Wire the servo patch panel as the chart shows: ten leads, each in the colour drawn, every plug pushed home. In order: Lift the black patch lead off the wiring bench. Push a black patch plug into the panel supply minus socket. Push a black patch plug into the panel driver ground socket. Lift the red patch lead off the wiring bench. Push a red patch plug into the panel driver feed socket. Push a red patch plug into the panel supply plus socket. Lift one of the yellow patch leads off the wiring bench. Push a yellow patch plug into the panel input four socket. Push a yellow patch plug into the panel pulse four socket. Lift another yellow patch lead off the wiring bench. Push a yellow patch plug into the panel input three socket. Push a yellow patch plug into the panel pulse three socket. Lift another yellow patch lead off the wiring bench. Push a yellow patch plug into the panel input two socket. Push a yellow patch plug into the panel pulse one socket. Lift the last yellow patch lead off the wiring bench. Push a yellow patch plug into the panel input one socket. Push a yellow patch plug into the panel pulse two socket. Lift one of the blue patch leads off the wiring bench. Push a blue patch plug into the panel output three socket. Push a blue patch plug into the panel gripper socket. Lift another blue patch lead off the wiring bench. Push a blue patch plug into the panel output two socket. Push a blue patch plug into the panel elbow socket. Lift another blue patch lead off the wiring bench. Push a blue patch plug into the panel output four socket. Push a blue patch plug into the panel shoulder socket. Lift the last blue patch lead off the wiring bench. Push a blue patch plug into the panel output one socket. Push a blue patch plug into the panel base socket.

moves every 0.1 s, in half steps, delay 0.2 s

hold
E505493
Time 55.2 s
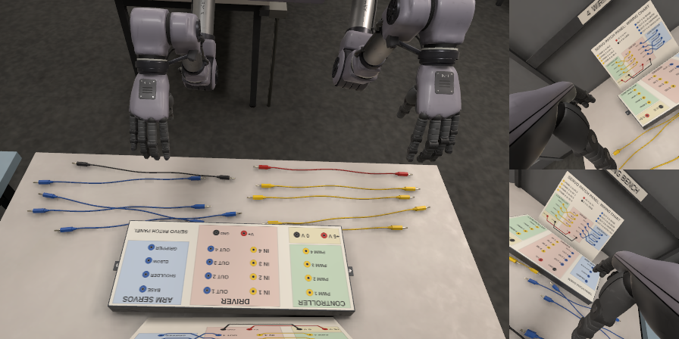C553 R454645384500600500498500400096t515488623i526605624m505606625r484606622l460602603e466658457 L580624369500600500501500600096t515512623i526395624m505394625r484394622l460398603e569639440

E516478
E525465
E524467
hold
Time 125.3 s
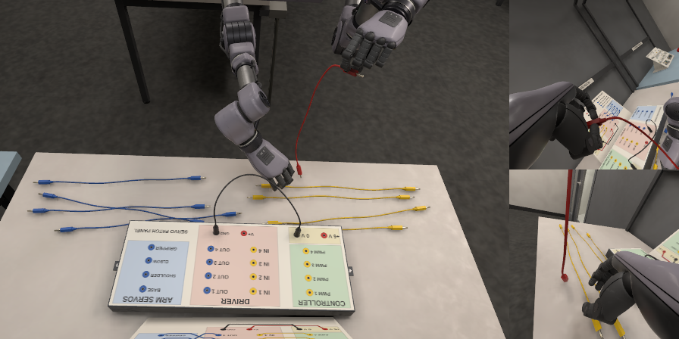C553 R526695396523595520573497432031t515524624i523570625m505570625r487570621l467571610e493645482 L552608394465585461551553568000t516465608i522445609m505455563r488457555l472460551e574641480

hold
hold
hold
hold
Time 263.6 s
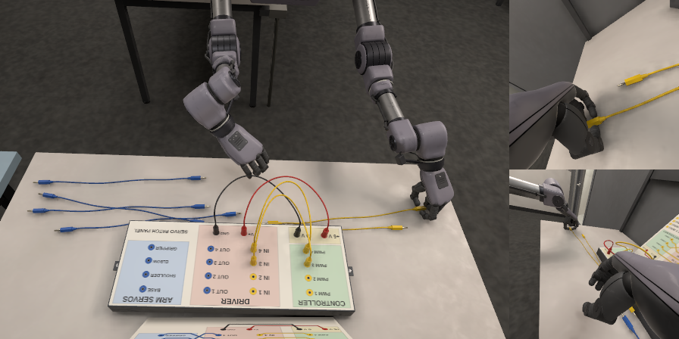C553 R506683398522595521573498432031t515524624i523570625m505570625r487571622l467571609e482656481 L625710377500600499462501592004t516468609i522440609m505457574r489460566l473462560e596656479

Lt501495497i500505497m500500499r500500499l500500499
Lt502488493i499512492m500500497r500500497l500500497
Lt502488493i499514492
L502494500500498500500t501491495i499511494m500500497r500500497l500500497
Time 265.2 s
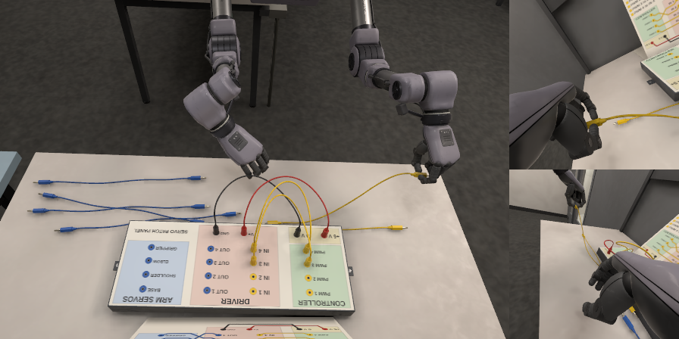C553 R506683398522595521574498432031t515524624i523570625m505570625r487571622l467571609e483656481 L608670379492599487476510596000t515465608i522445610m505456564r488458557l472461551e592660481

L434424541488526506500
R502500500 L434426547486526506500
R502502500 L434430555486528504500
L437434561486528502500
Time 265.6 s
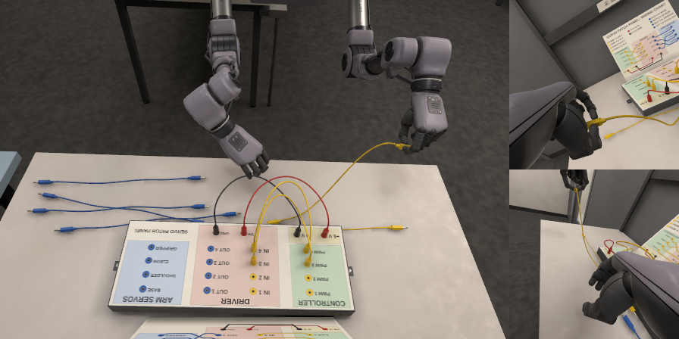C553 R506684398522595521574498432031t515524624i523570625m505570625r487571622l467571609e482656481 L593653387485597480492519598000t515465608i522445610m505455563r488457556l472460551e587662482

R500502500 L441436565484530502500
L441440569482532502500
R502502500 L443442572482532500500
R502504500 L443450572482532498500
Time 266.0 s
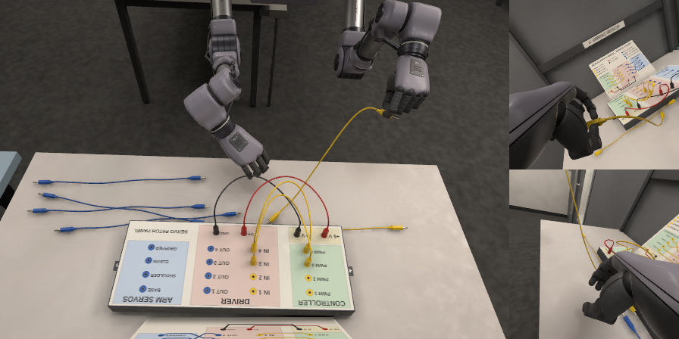C553 R506684398522595521574498432031t515524624i523570625m505570625r487571622l467571609e483656481 L579638400479593472512531594000t515465608i522444610m505455563r488457556l472460551e582664483

R504506498 L445460566482534496500
R508512496 L444464540484532496500
R512520496 L444462498488528496500
R512522496 L450460468490522498500
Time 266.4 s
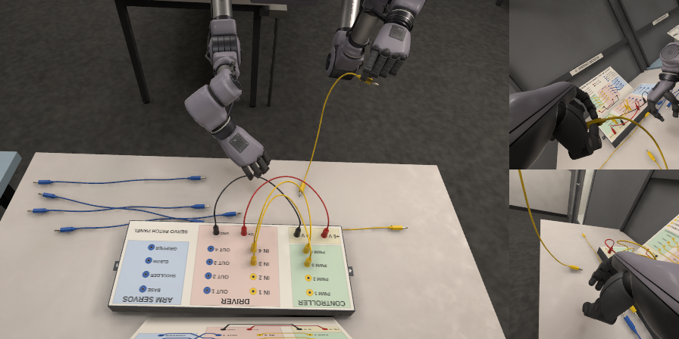C553 R507685398522595521573498432031t515524624i523570625m505570625r487571622l467571609e483656481 L568628414473590465531543585000t515465608i522444610m505455563r488457556l472460551e575666485

R510520494 L462462458492514502500
R508516498 L472466458496508502500
R508512500 L476470460496506502500
R508510498 L478474464496504502500
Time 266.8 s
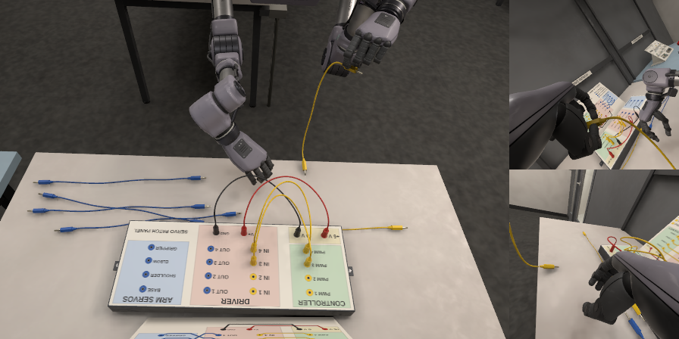C553 R509689397522595521574498432031t515524624i523570625m505570625r487571622l467571609e484656481 L556618411468587461548550572000t515465608i522444610m505455563r488457556l472460551e571659482

R506510498 L480476466496504502500
R506510498 L480478466
R506510498 L482482464498502502500
R506510500 L482484464
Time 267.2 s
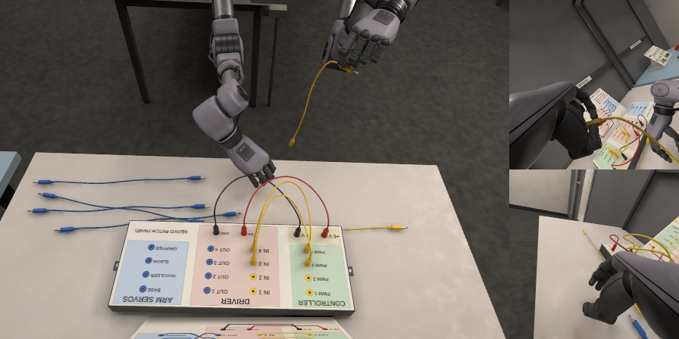C553 R511692397522595521574498432031t515524624i523570625m505570625r487571622l467571609e485656481 L550612403466585461550552569000t515465608i522444610m505455563r488457556l472460551e570652478

R504508500 L484486468
R502508500 L488490474500500502500
R502506500 L492492482
L496496490
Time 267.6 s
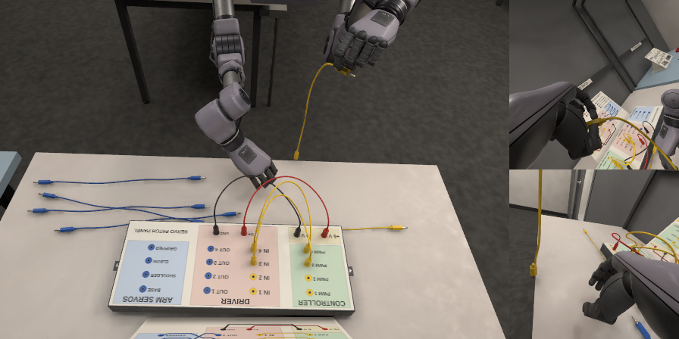C553 R512694397522595521574498432031t515524624i523570625m505570625r487571622l467571609e486656481 L546608396465585461551552568000t515465608i522444610m505455563r488457556l472460551e569645476

hold
hold
L500500500
hold
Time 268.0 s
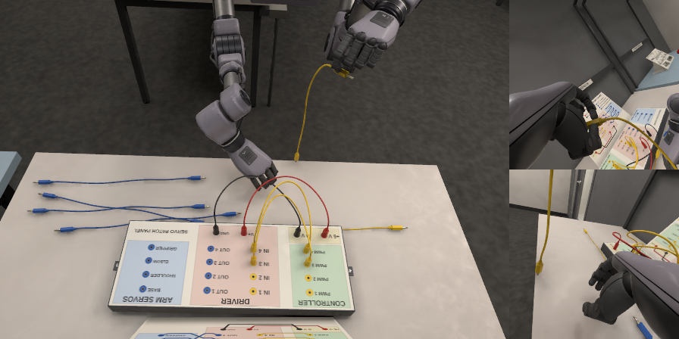C553 R512695397522595521574498432031t515524624i523570625m505570625r487571622l467571609e486656481 L545607393464585461551553568000t515465608i522444610m505455563r488457556l472460551e569643475

hold
hold
hold
Lt505482491i499519486
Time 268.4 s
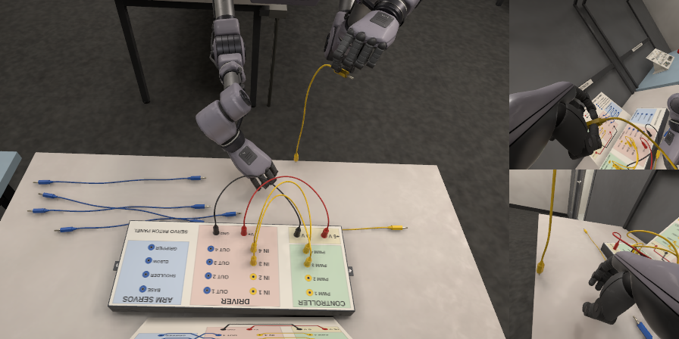C553 R512695397522595521574498432031t515524624i523570625m505570625r487571622l467571609e486656481 L545607393464585461550553568000t515465608i522444610m505455563r488457556l472460551e569643475

hold
hold
hold
hold
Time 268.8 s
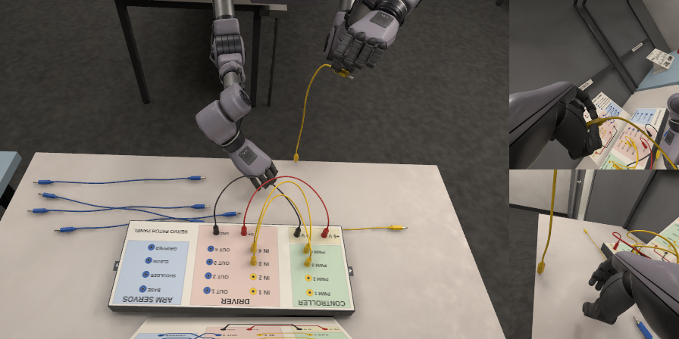C553 R512695397522595521573498432031t515524624i523570625m505570625r487571622l467571609e486656481 L545607393464585461550553568000t515465608i522445610m505455563r488457556l472460551e569643475

hold
hold
hold
R506500502500498498500
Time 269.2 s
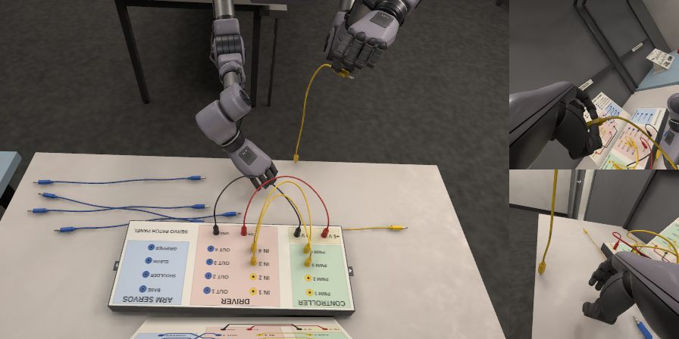C553 R512695397522595521573498432031t515524624i523570625m505570625r487571622l467571609e486656481 L545607393464585461550553568000t515465608i522445610m505455563r488457556l472460551e569643475

R514498504 L500502500
R526498508502496496500
R536500514504492494500 L500502500
R542502520506492494500
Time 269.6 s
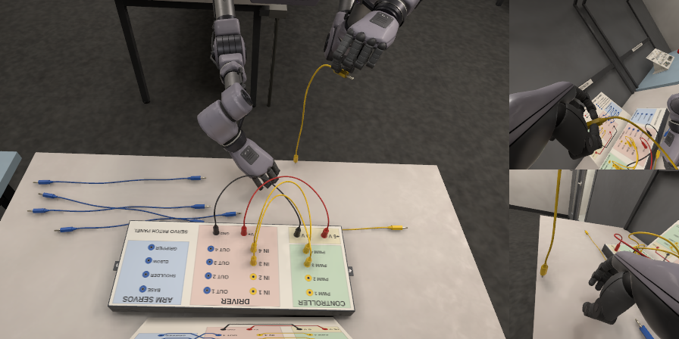C553 R514694397523595521574497433031t515524624i523570625m505570625r487571622l467571609e486656481 L545608393464585461550553568000t515465608i522445610m505455563r488457556l472460551e569644475

R544506524506492494500 L500502500
R544510528506490496500
R544512532508490496500
R542514532508492496500
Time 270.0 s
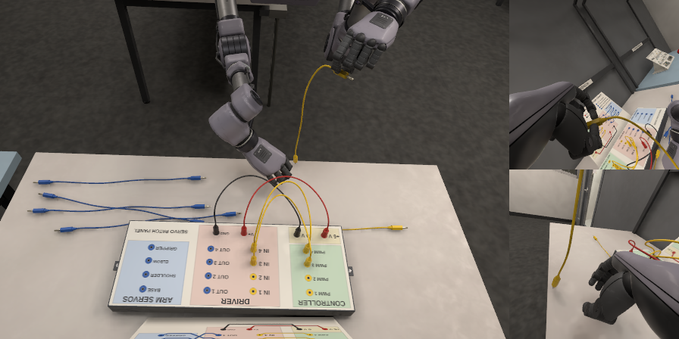C553 R524695402526593526578496438031t515524624i523570625m505570625r487571622l467571609e490657482 L545608393464585461550553568000t515465608i522445610m505455563r488457556l472460551e569644475

R538514532508492496500
R532512534
R526508532502498500500
R518506528
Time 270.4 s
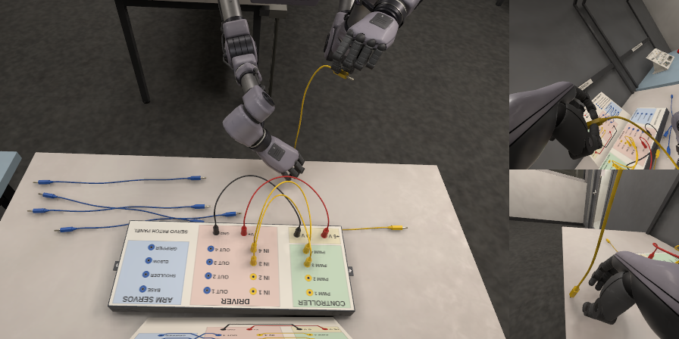C553 R532698408526591533582497443031t515524624i523570625m505570625r487571622l467571609e495659485 L545608393464585461550553568000t515465608i522445610m505455563r488457556l472460551e569644475

R510502518
Lt504483491i498519484
hold
hold
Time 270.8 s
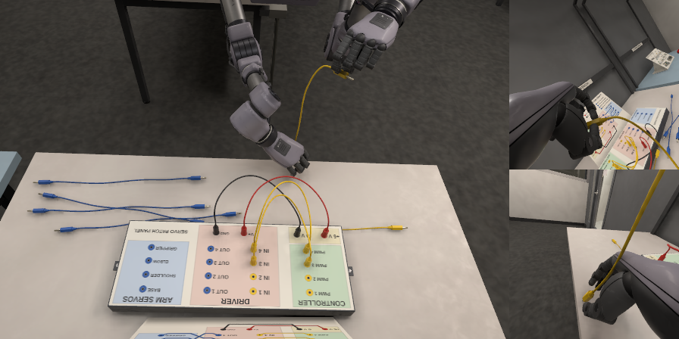C553 R536699414526591533582497443031t515524624i523570625m505570625r487571622l467571609e499664489 L545608393464585461550553568000t515465608i522445610m505455563r488457556l472460551e569644475

hold
hold
hold
R498502502t500501500i500499500m500499500r500498500l500498500
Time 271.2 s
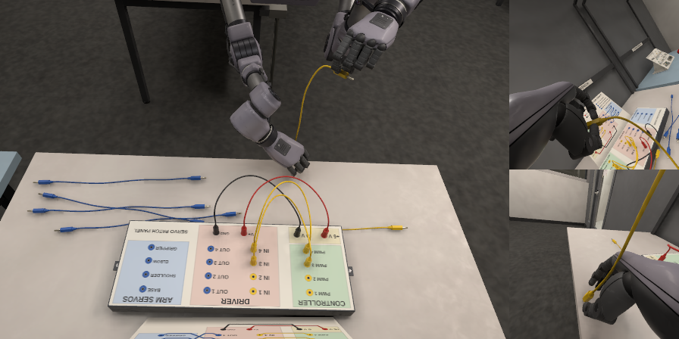C553 R536699414526591534582498443031t515524624i523570625m505570625r487571622l467571609e499664489 L545608393464585461550553568000t515465608i522445610m505455563r488457556l472460551e569644475

R496504504t500503500r500495500l501496500 Lt504484493i499518486
Rt501511498i500495499m500498499r501494500l501495500 Lt504485493i499517486
Rt500501500i500498500m500498500r500499500l500498500
Rt500502501i500496501m500496501r500497500l501497500 Lt504486494i499516487
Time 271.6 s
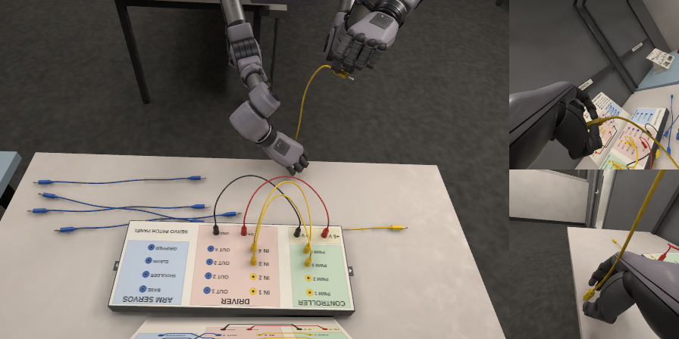C553 R536700415526591534582498443028t515526624i522569625m505569625r487567622l467568609e499665490 L545608393464585461550553568000t515465608i522445610m505455563r488457556l472460551e569644475

Ri500497501r500495500l501496500
Rt500502501i500495500m500495500l501496500
Rt500505500i499493500m500494500r500495500l501496500
Rt500505500i499494500m500494500r500495500l501496500
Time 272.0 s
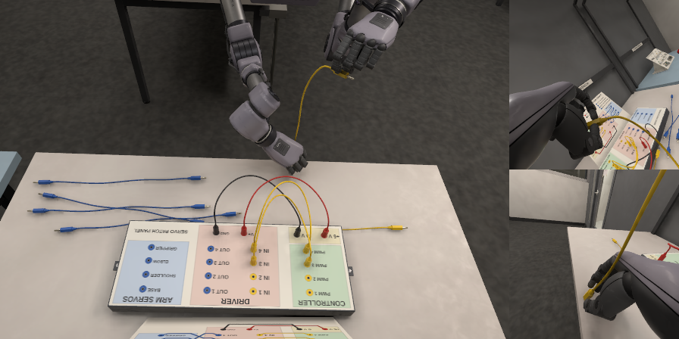C553 R536700415526591534582498443020t515529625i522564626m505565626r488562622l468564609e499665490 L545608393464585461550553568000t516465609i522445610m505455563r488457556l472460551e569644475

Rt500506500i499494500m500495500r500495500l501496500
Rt500505500i499493500m500494500r500495500l501496500
Rt500500499i500498499m500494499r500495500l501496500
Rm500494500r500495500l501496500
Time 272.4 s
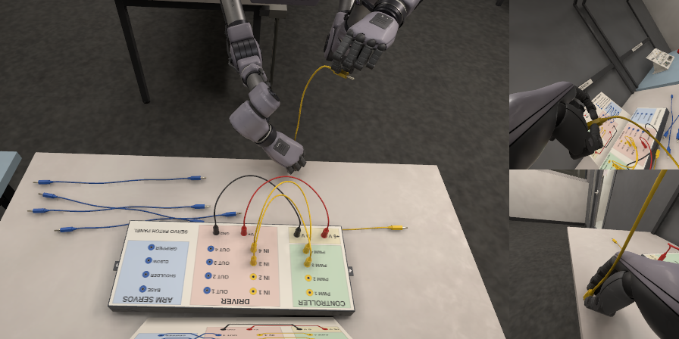C553 R536699415526591534582498443009t515534625i521558626m505558626r488556622l469559609e499665490 L545608393464585461550553568001t516465609i522445610m505455563r488457556l472460551e569644475

Rt501509498i499493498m500499499r500495500l501494500
Rt502519495i499488497m500498499r500495500l501494500
Rt503527490i499483494m500496497
Rt504527489i498480492
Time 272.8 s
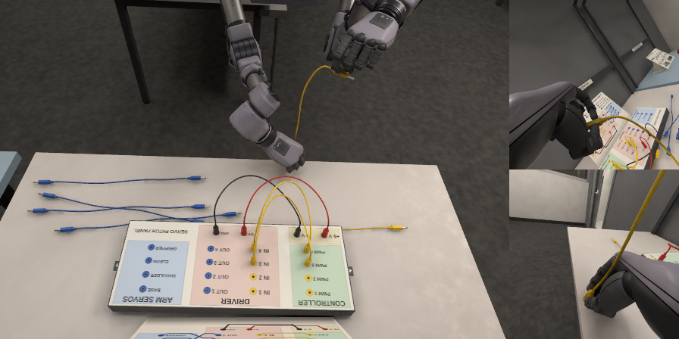C553 R536699415526591534582498443005t515535625i521557626m505553625r489550622l471553609e499665490 L545608393464585461550553568001t516465609i522445610m505455563r488457556l472460551e569644475

Ri498478492m500496498l500498500
Rt506523490i498477491m500498499
Ri498476490
hold
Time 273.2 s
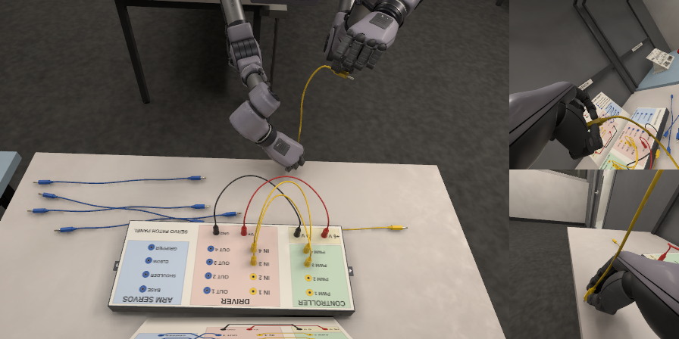C553 R536699415526591534582497443000t513540624i521559628m505550623r489548622l471549609e499665490 L545608393464585461550553568001t516465609i522445610m505455563r488457556l472460551e569644475

hold
R492492496496502500500 L504506500502500502500
R480482490492504498500 L508514500506500504500
R464464482488504496500 L514526502512498506500
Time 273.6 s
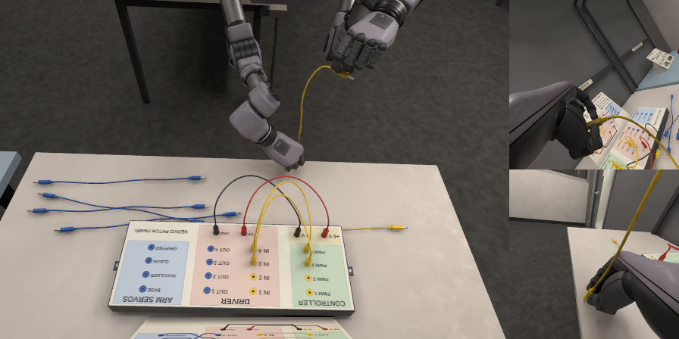C553 R536699415526591533582497443000t513540624i521558627m505550623r489548622l472549609e499665490 L545608393464585461550553568001t516465609i522445610m505455563r488457556l472460551e569644475

R450446474484504494500t507522491i498476490 L520538502516498510500
R438432473478504494500 L526548504520498512500
R434426477474504494500 L528552506522496514500
R434420483474504494500 L528556508526496516500
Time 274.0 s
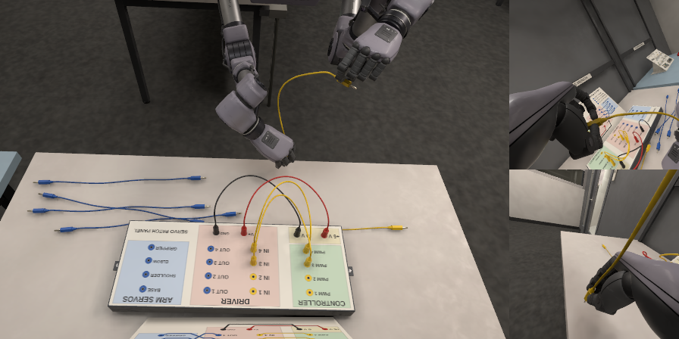C553 R527690410530593522580488441000t513540624i521558627m505550623r489548622l472549609e494667490 L549615394459586469547549574001t516465609i522445610m505455563r488457556l472460551e572647476

R436420489474502494500 L526558510528496516500
R442418496472500494500t508523490m500499500 L526558510528496516500
R446418504470498496500 L524560512528496516500
R452424510470496498500 L522562516530496518500
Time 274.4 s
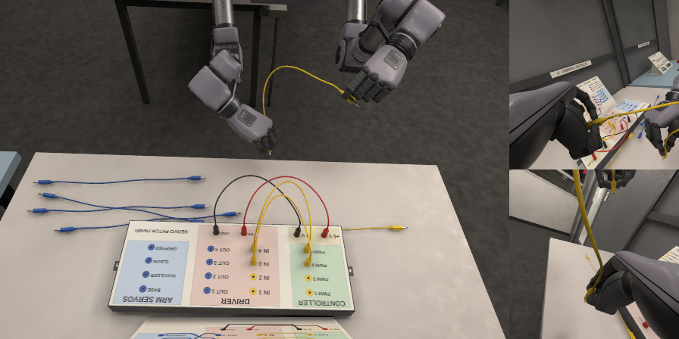C553 R512672406534594502578473443000t513539624i521558627m505550623r489548622l472549609e485668489 L554627396450585485539538584001t516465609i522445610m505455563r488457556l472460551e580654477

R460432514474494498500 L516560518530496518500
R470442514476492500500t507522491m500498499 L510560518530494518500
R482454514480490500500 L502554518530496520500
R492466512484490500500 L494554520532496520500
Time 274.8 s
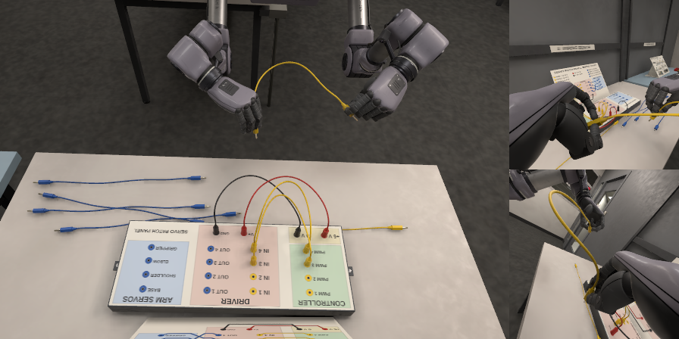C553 R503656407535592482579461453000t514539624i521558627m505550624r489548622l472549609e475669489 L558641400440580502532522592001t516465609i522445610m505455563r488457556l472460551e587661481

R500478504488490500500 L488554520530496518500
R510472494488490498500 L480554514530498520500t502486494
R516460486484490498500 L476556510530498520500
R522448480480488498500 L474558506528496518500
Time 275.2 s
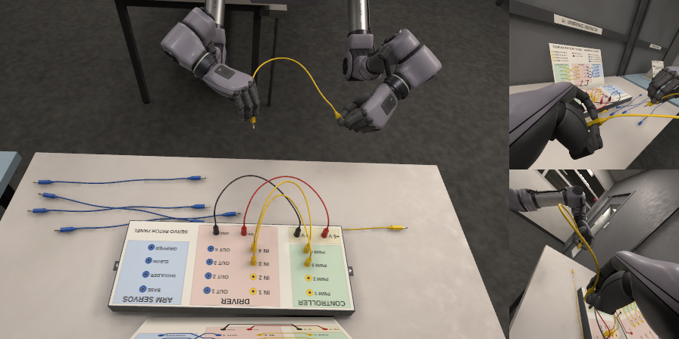C553 R502649409536589474583456465000t514539624i521558627m505549623r489548622l472549609e471668488 L556652405428567518527504596001t516465609i522445610m505455563r488457556l472460551e590668486

R528438476478488498500 L470560504530496518500
R532428472478488498500 L466562502530496518500
R540422470476488498500 L464564500530496518500
R548418470474488498500 L460566502530494518500
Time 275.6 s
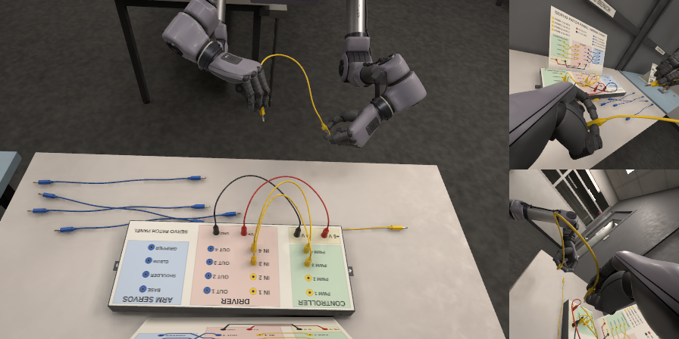C553 R507636404540584464585451479000t514539624i521558627m505549623r489548622l472549609e473662484 L549665407419551530526485595001t515465609i522445610m505455563r488457556l472460551e589672489

R552418472476486498500 L458564504528494518500
R558422478478486498500 L454562504528496516500
R562424479478486498500 L450562504526496514500
R564434483482488498500 L452554506522496512500
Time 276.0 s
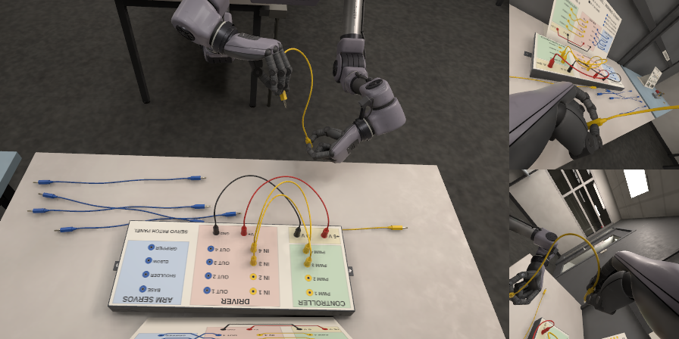C553 R518618397545576454585448497000t514539624i521558627m505549623r489548622l472549609e479648477 L540678408412532536526467591001t515465609i522445610m505455563r488457556l472460551e585676492

R564444487484488498500 L454548508522496512500
R548462494488490498500 L466534506516496508500
R530478498494494500500 L478520504508498504500t502490496i499512491
R516490498 L490510502t501496499i500504498
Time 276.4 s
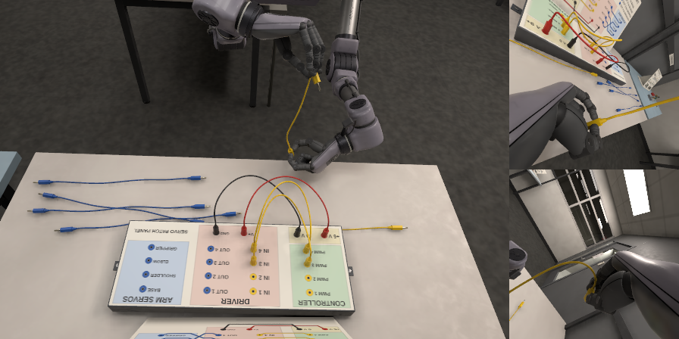C553 R532604393551570449584448513000t514539624i521558627m505549623r489548622l472549609e486635473 L529689410409517539527454584001t515465609i522445610m505455563r488457556l472460551e579677494

Lt500501500i500499500
hold
Rt507522491i498475489m500499499 Lt500501500i500499500
Lt500501500i500499500
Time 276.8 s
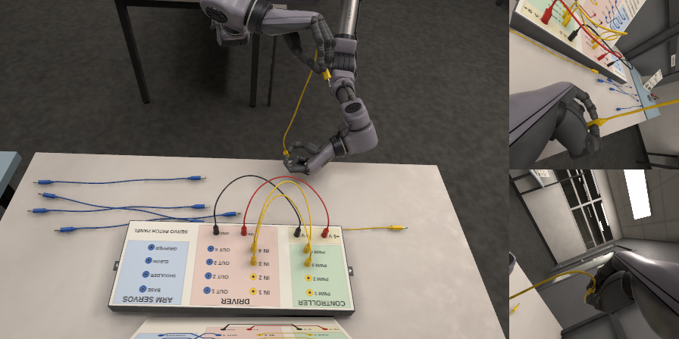C553 R535602393551569449584448515000t514539624i521558627m505549623r489548622l472549609e488631473 L528691410409515538527452584002t515466609i522444610m505455563r488457556l472460551e578678495

Lt500503500i500497500
Lt500506500i501492500m500501503r500501503l500501502
Lt500504500m500502507r500502506l501502505
Li500496500m500502507r500503507l501502506
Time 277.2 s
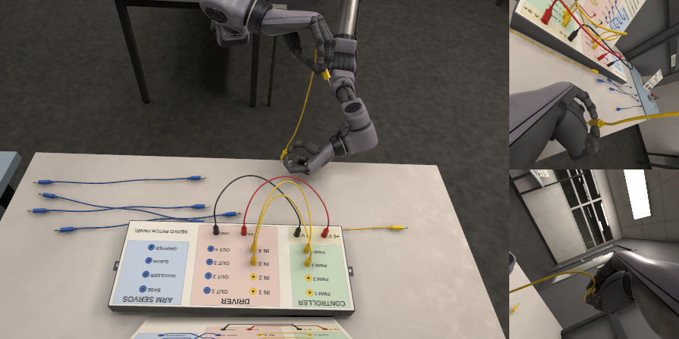C553 R535603393551569449584448515000t515539624i521558627m505549623r489548622l472549609e488631473 L528691410409515538527453584005t515468609i522442610m505455563r488457556l472460551e578678495

Lm500501507r500501506l500502505
L504498498t500499500m500500505r500500504l500501504
L512498496
R500500500 L524496490r500500502
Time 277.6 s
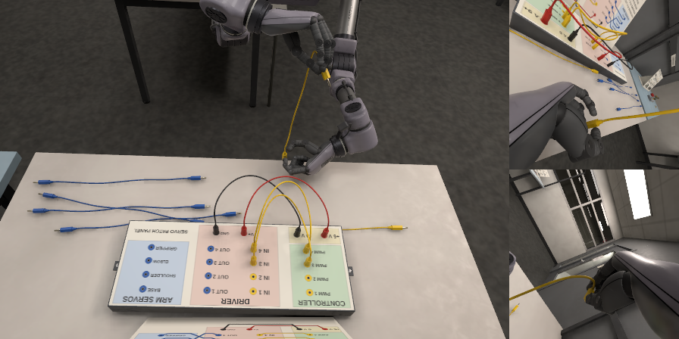C553 R535603393551569449584448515000t515539624i521558627m505549622r489548622l472549609e488631473 L528691410409515538527453584010t515472609i522436610m505457572r489460564l473463557e578678495

R500502500 L534496486
R500504500 L540494484
R500508500 L540492484
R500514500 L536494486
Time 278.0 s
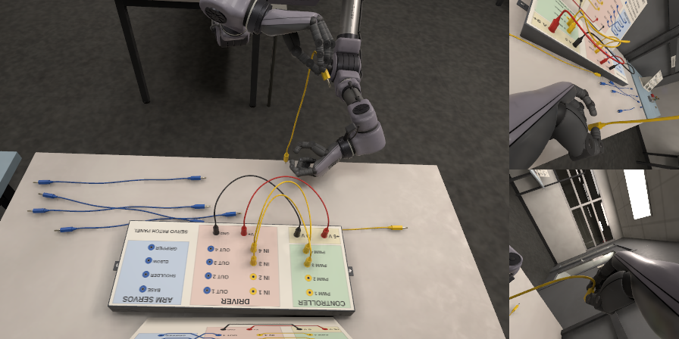C553 R535603393551569449584448515000t515539624i521558627m505549622r489548622l472549609e488632473 L533690407409515538527452584009t515471609i522436610m505457574r489460566l473463559e581676493

R500520500 L530496488
R500524500 L522496490
R500526500 L518496492
R500526500 L514498494
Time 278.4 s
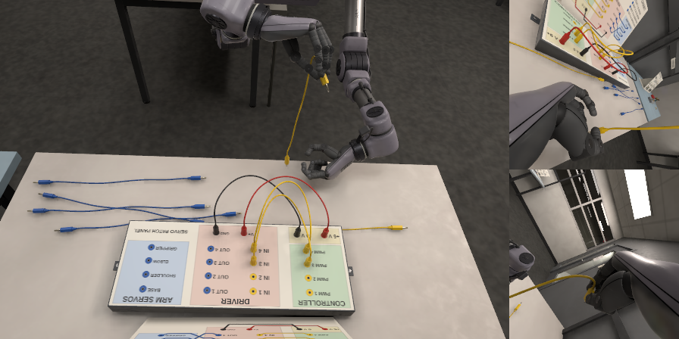C553 R534606393551569449584448515000t515539624i521558627m505549622r489548622l472549609e489634474 L541689404409515538527452584009t515471609i522436610m505457574r489460566l473463559e587673490

R500522500 L510498496
R500516500
R500510500 L502500500
hold
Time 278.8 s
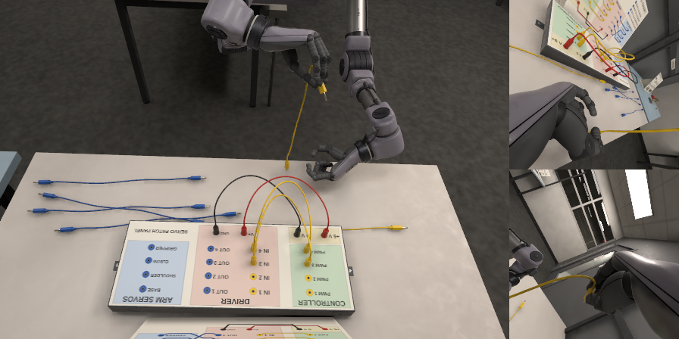C553 R534612393551569449584448515000t515539624i521558627m505549622r489548622l472549609e489638475 L543688403409515538527453584009t515471609i522436610m505457574r489460566l473463559e589671488

hold
hold
R500500500
Lt500504504i500495506m500500506r500500501l500500501
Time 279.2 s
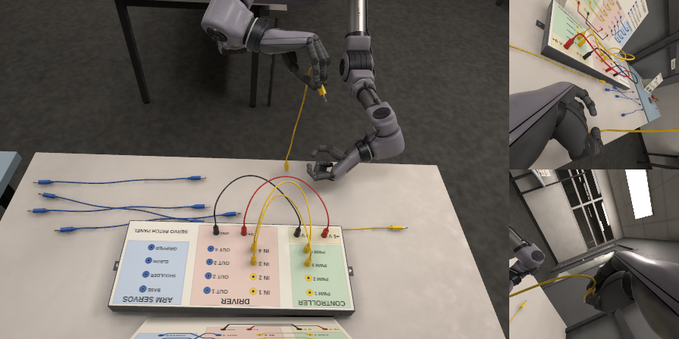C553 R535612393551569449584448515000t515539624i521558627m505549622r489548622l472549609e489639475 L544688403409515538527453584009t515471609i522436610m505457574r489460566l473463559e589671488

Rt506521492i498474489 Lt500515513i501481515m500496523r501502515l500502507
Lt500529515i503467514m500473543r500489540l500497529
Lt501531510i503467507m500450543r497451553l495472547
Lt500526501i502481500m500443525r495435538l488440537
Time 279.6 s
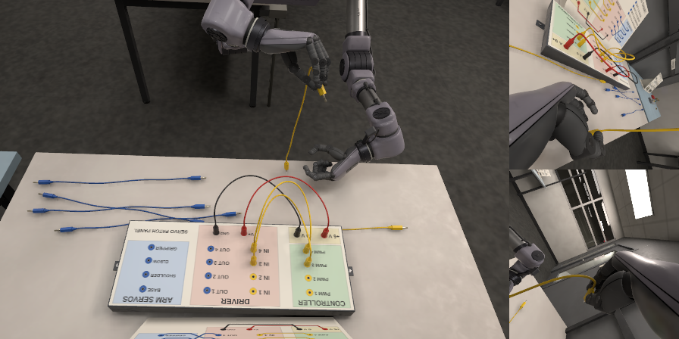C553 R535612393551569449584448515000t515538624i521558627m505548622r489548622l472549609e489639475 L544688403409515538527453584026t515480618i523423622m505456590r489462576l473464564e589671488

Lm500468507r496448513l488440513
Rt506523491 Li500497499m500483500
Lm500493500r499492498
Lt500501500l499495497
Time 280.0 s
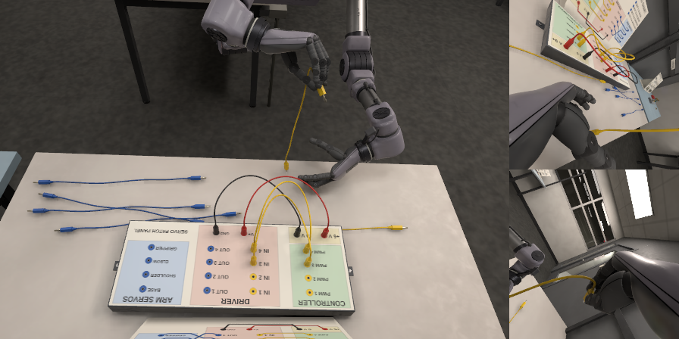C553 R535612393551569449584448515000t515537625i521557627m505548622r489548622l472549609e489639475 L543688403409515538527453584096t515510623i526397625m505400625r484399623l462405607e589671488

Ll499496498
hold
hold
hold
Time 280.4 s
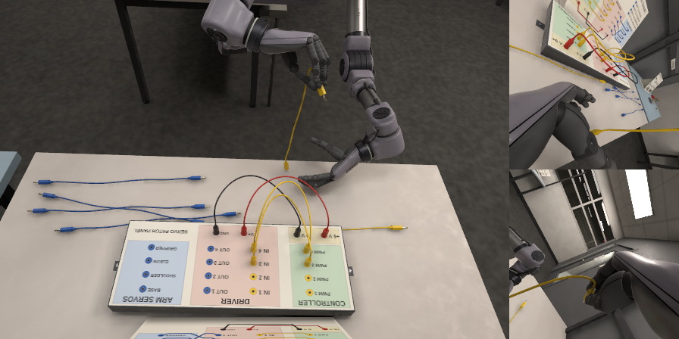C553 R535612393551569449584448515000t515537625i521557627m505548622r489548622l472549609e489639475 L543688403409515538527453584096t515512623i526395624m505394625r484394622l461400604e589671488

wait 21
L500500500498502498500t500493501i499506501m500502500r500502500l500501501
L502500498492504496500t500489501i499510501m500506500r501506500l501504502
L506498496484506492500t500487501i499512501m500509500r501509500l501506503
L508496496478510488500t500489500i499510500m500510500r501510500l502507503
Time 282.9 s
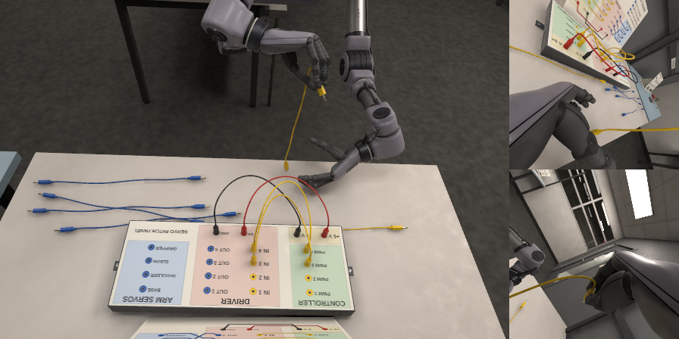C553 R535613393551569449584448515000t515537625i521557627m505548622r489548622l472549609e489639475 L544688403409516539528453584096t515508624i526398625m505395625r484395622l460399604e589671488

L510496496474512484500t500489500i499510500m500510500r501510500l501506503
L510498496472514484500t500489500i499510500m500511500r501510500l501505502
R500502500t505522492 L508498498472516484500t500489500i499511500m500511500r501511500l501506502
L508498496472516482500t500489500i499511500m500511500r501511500l502508502
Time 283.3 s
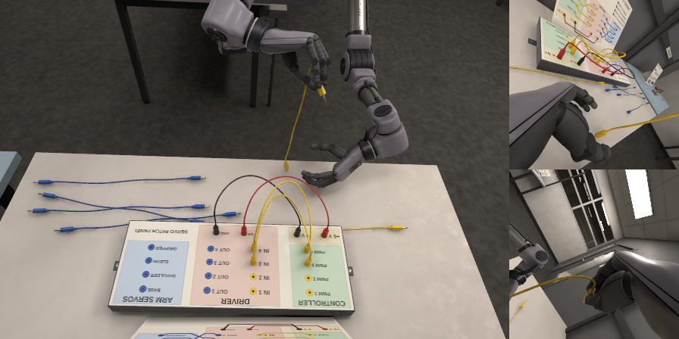C553 R535612393551569449584448515000t515537625i521557627m505548622r489548622l472549609e489639475 L546688402415532541531466589068t515493624i524413625m505407625r485408622l462406607e589669486

L510500496472516482500t500489500i499511500m500511500r501511500l502510501
L508502496474516482500t500492500i500505500m500511500r501511500l502510500
L508502496474516482500t500499500i500505500m500507500r500505500l502510500
L506500496474518482500t500499500m500505500r500505500l502509500
